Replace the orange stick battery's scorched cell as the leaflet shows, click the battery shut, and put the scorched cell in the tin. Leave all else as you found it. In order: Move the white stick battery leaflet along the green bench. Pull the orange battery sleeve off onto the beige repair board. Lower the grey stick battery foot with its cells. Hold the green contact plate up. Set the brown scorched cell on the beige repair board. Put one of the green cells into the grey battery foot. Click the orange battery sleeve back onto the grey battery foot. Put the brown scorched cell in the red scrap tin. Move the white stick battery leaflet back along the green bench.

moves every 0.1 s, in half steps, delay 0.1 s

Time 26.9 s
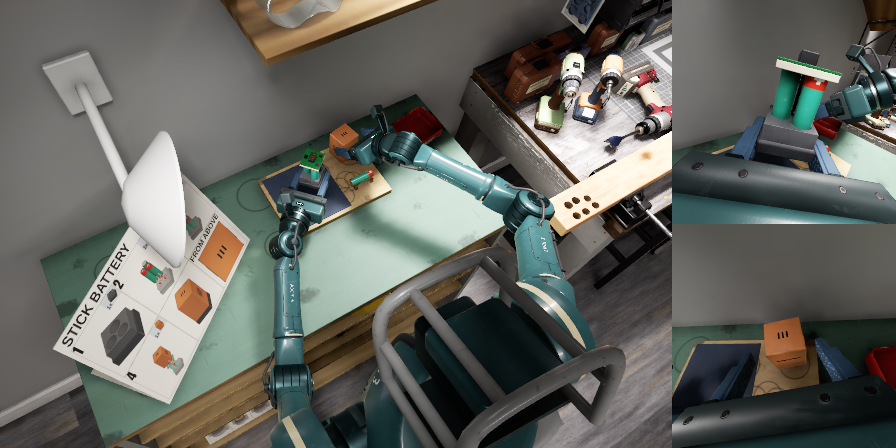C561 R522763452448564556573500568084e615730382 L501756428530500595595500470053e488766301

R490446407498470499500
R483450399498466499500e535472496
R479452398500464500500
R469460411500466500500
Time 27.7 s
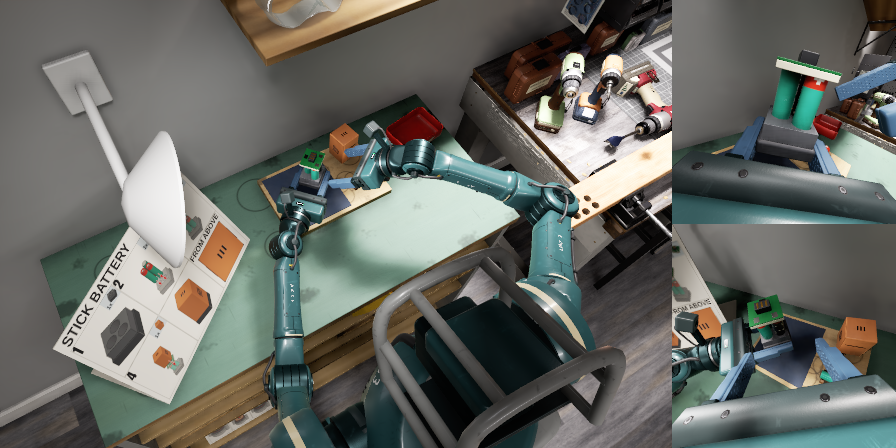C561 R513744418430564530539500592084e621724383 L501755428530500595595500470053e488766301

R483502499
hold
hold
hold
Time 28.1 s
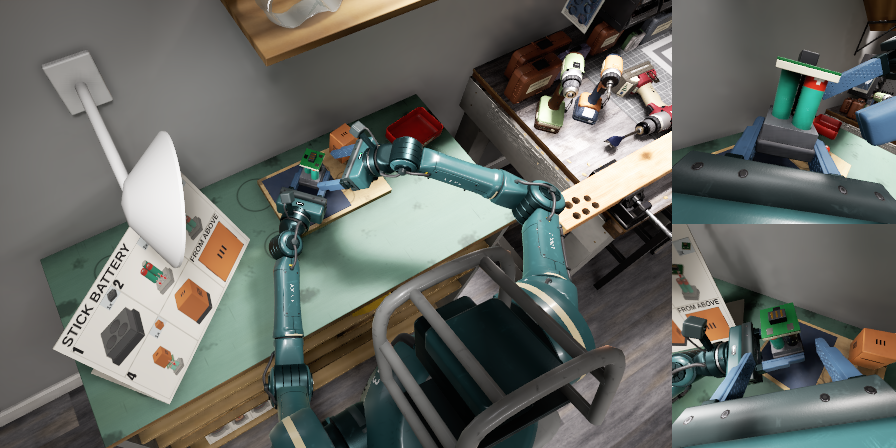C561 R506745417428565525533500594084e616724384 L501756428530500595595500470053e488766301

R500500500
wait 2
R486516507500500500488
R470532512500500500486
R462540515
R465536514499502502500
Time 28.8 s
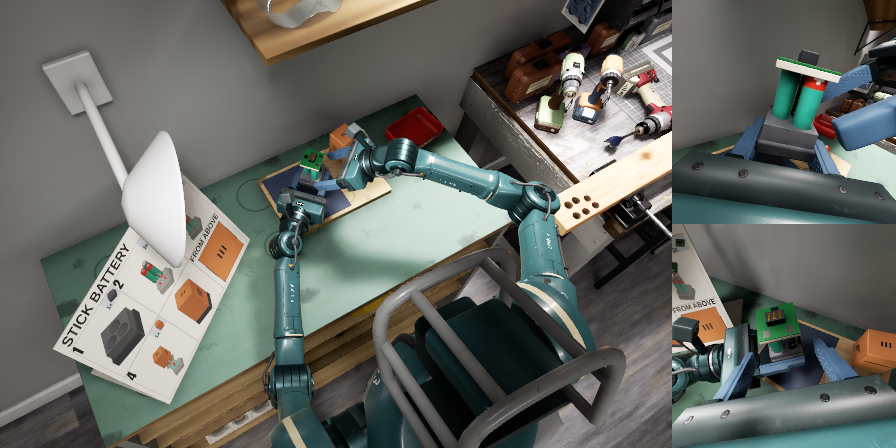C561 R503748419428565525533500594075e613726384 L501756428530500595595500470053e488766301

R471530511
R479522508
R489512506
R497504503
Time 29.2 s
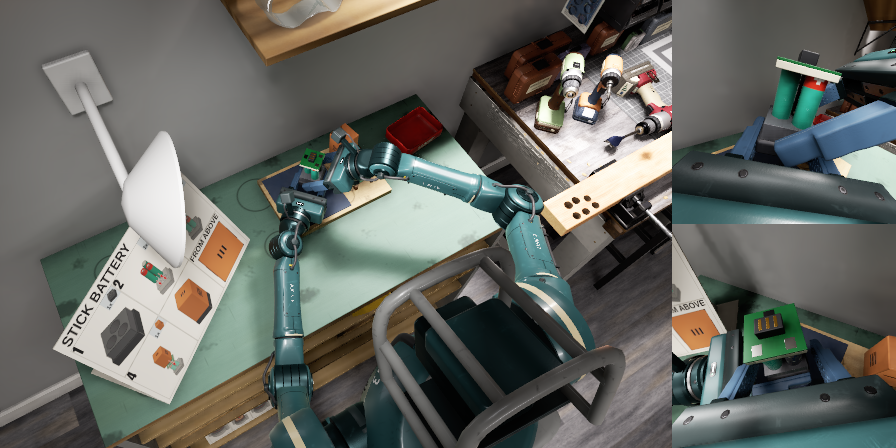C561 R496755421428564525534500594070e607729384 L501756428530500595595500470053e488766301

hold
R501500498500500500460
R501498498500500500460
R500498500500500500460
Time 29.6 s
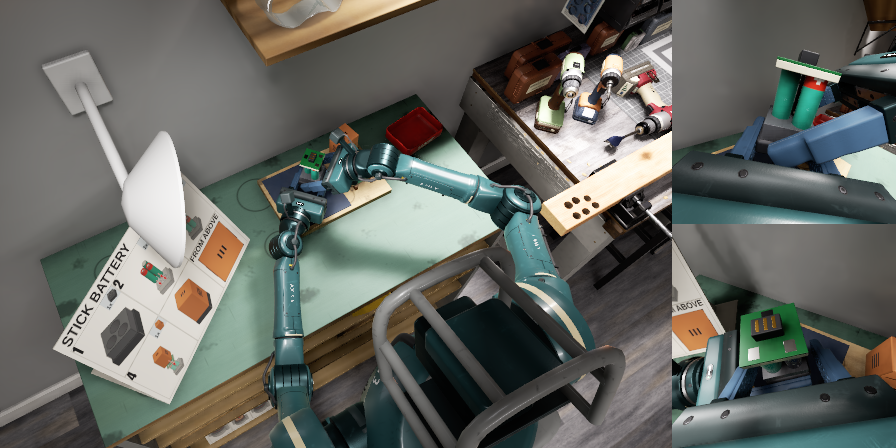C561 R496756422428564525534500594066e606730384 L501756428530500595595500470053e488766301

R500498500500500500460
R499500502500500500490
R499500502500500500490
R499500502500500500490
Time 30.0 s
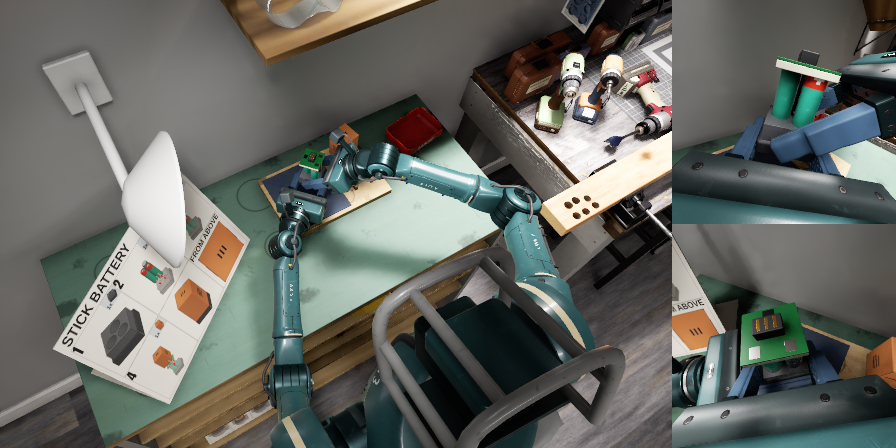C561 R495756421428564525533501594055e606729384 L501756428531501595595500469053e487766301

hold
hold
hold
L501498498502500501521
hold
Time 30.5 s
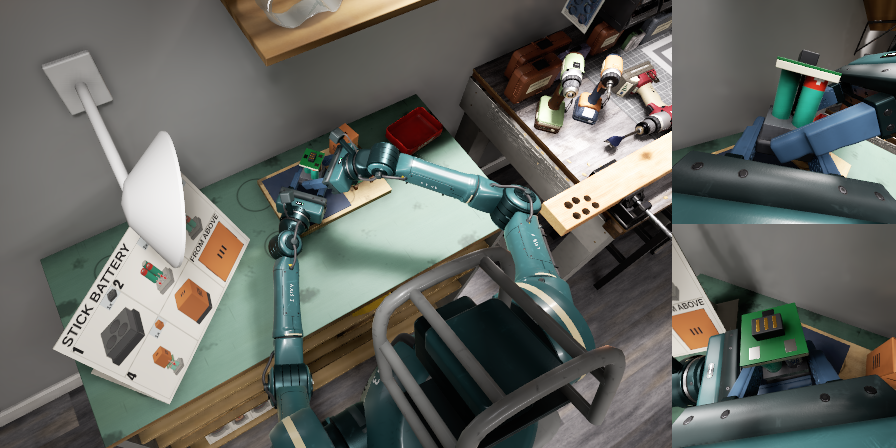C561 R495756421428565525533501595055e606729384 L501756428531500595595500469054e487766301

R500498500
hold
hold
hold
L495500487
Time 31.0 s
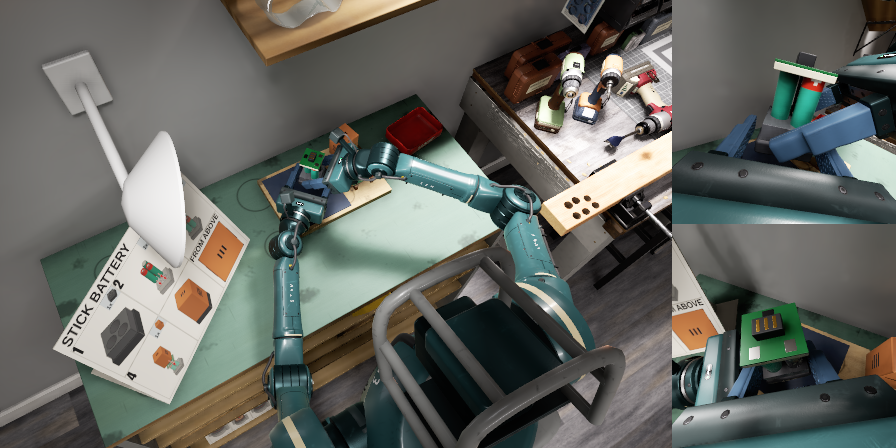C561 R495756422428565525533501594055e606729384 L501755428531500595595500469074e487766301

L489500466e505520471
L481498445
L476496427
R500512500500506500500 L473494426499502502492
